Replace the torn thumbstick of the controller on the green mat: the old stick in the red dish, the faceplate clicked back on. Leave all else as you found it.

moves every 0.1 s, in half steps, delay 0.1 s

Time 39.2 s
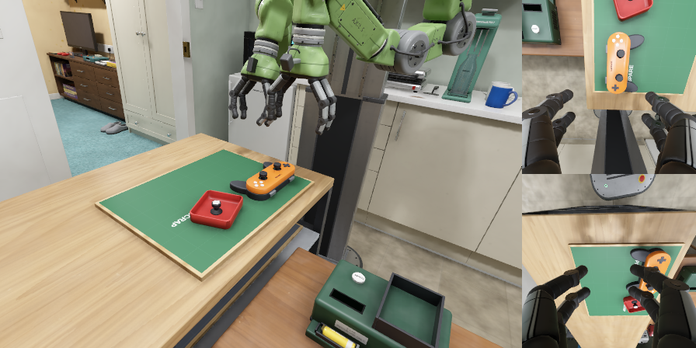C528 R495555429485596477583500444060t518462646i518538646m482538646r482462647e513529512 L521547403500600500417500556104t518560646i518440647m482440647r482560647e583512440

hold
hold
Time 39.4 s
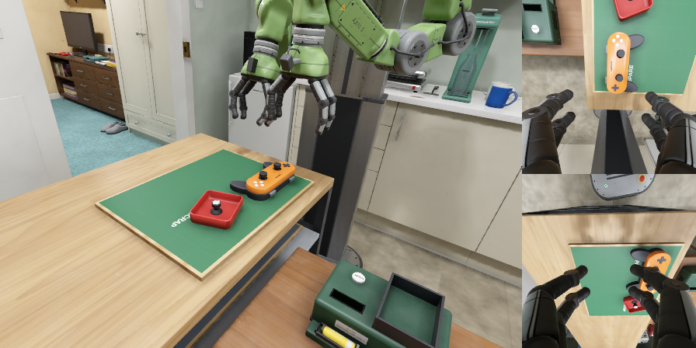C528 R495555429485596477583500444060t518462646i518538646m482538646r482462647e513529512 L521547403500600500417500556104t518560646i518440647m482440647r482560647e583512440

done
